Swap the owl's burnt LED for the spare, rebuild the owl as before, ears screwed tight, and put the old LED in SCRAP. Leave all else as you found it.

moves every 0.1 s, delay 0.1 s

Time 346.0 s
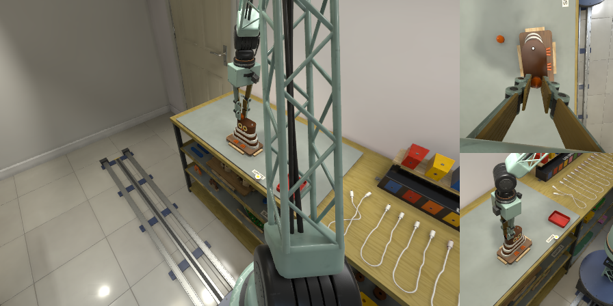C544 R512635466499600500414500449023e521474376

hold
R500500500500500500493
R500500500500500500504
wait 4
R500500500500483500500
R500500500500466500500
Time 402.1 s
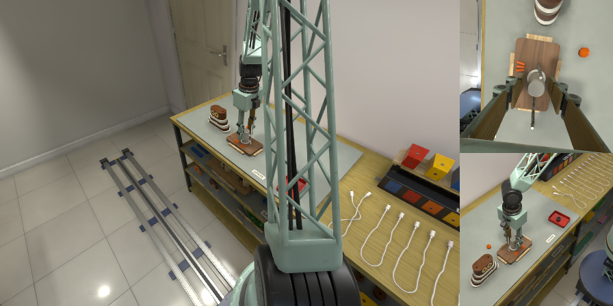C544 R518659459500600500572500570064e523482386

R490495511
R484492517
R477489524
R472486530
R469485533
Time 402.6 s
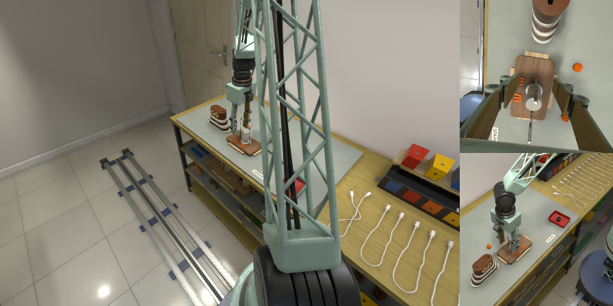C544 R508653470500600499572500570075e517485388

R468485534
R467485535
R467485535
R468485535
R468484534
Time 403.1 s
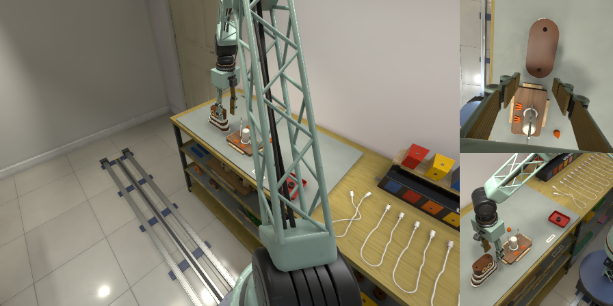C544 R489644489501600499572500570075e507493394

R470487532
R474489527
R482492520
R488494513502501501500
R493498508
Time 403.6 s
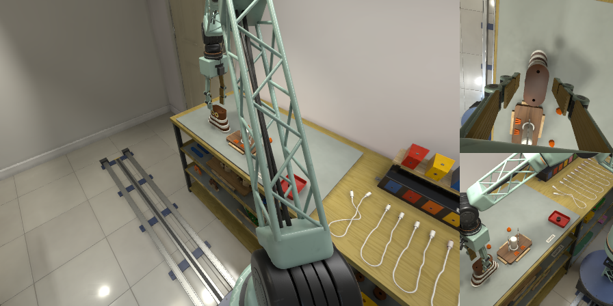C544 R477639501501600499572500570075e501501399

hold
hold
hold
hold
R500505500
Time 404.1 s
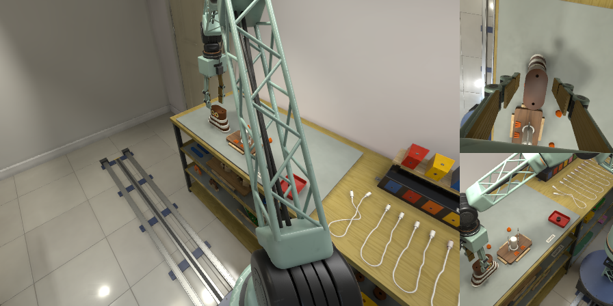C544 R476639502500600500572500569075e500501400

R500512500
R500524500
R500533500
R500540500
R500542500
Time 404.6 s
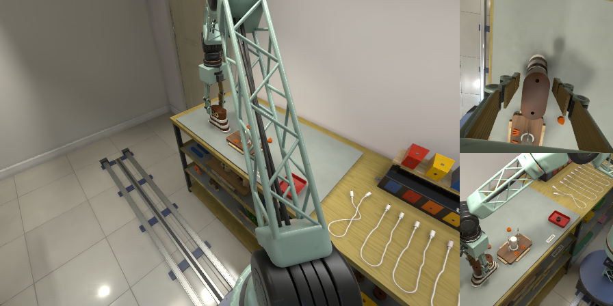C544 R476653502500600500572500569075e499508404

R500540500
R500536500
R500526500
R500516500
R500506500
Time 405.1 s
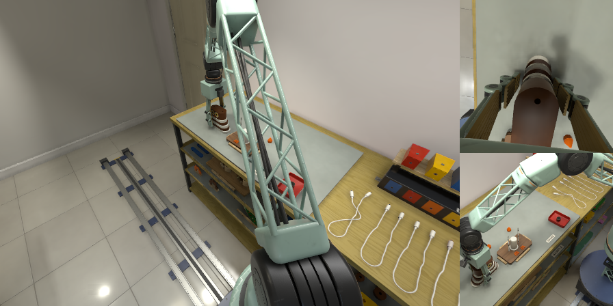C544 R476669502500600499572500569075e498515409

hold
hold
R500500500500500500460
R500500500500500500460
R500500500500500500460
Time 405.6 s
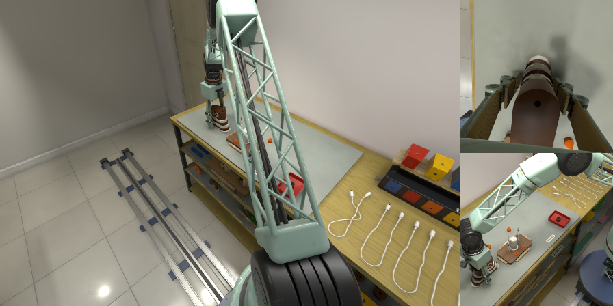C544 R476670503500600500572500569069e498516409

hold
hold
hold
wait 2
R500495500
R500489500
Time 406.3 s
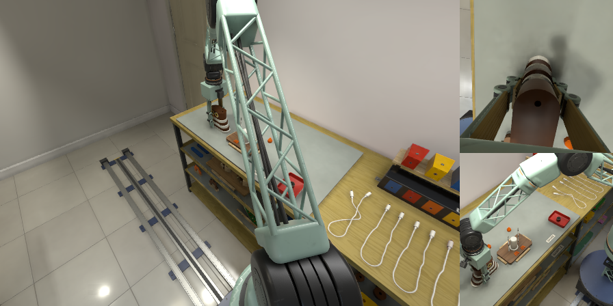C544 R476670503500600500572500569053e498516409

R501478500
R500468500
R500456500
R500451500
R500449500
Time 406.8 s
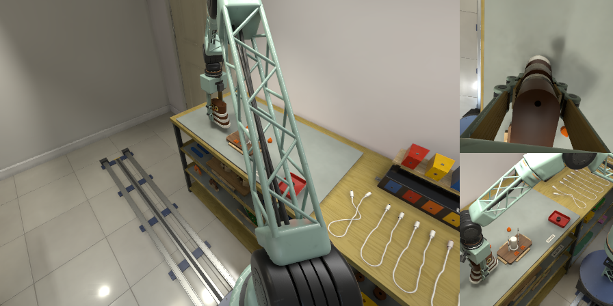C544 R477654502500600501572500569053e500506403

R500453500
R500458500
R500465500
R500476500
R500485500
